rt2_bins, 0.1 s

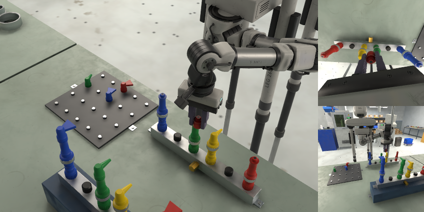R 629 197 203, -1 1 -100, 29 -96 -1, 24. Base. Camera 1262 645 966, -54 -51 -67, -69 73 0

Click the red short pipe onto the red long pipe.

0 125 146 133 128 127 134 253 128 128 128
